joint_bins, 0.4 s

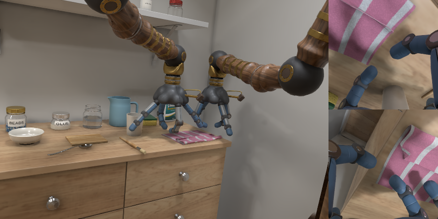R joints -2 16 14 84 -4 -99 -88, 653 -336 30, 0 0 -100, 25 97 0, 36, tips 0 -28 163, 146 0 157, 0 28 163, -146 0 158. L joints 5 54 -90 65 56 -75 59, 648 -112 31, 0 0 -100, -100 10 0, 36, tips 0 28 163, 146 0 157, 0 -28 163, -146 0 158. Torso joints 548. Camera -154 444 295, 82 -54 -18, -54 -84 9

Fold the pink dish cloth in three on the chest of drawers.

142 140 110 111 131 132 26 47 128 128 128 128 128 128 128 128 128 128 128 128 124 127 140 115 126 127 156 47 128 128 128 128 128 128 128 128 128 128 128 128 128
